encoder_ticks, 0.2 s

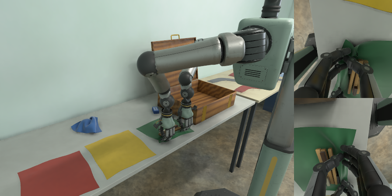R joints 77 -1 -121 94 -60 -15 19, 361 42 31, 0 1 -100, -97 24 1, 0, tips 0 -6 143, 23 3 146, 0 7 148, -23 2 146. L joints 79 34 -124 104 -54 -17 -37, 400 186 18, -3 0 -100, 97 -26 -3, 0, tips 0 9 144, 23 10 141, 0 -7 147, -23 7 141. Torso joints 841. Base. Camera -56 1012 684, 53 -74 -41, -81 -59 2
2929,2032,671,3119,1368,1881,2266,0,0,-6,143,23,3,146,0,7,148,-23,2,146,2942,2433,639,3235,1439,1854,1623,0,0,9,144,23,10,141,0,-7,147,-23,7,141,841,0,0,2048

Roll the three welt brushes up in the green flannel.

2933,2035,674,3121,1365,1885,2265,0,0,-7,143,23,3,146,0,4,146,-23,3,146,2944,2440,641,3247,1439,1844,1630,0,0,-14,131,23,12,140,0,12,139,-23,8,141,841,0,0,2048
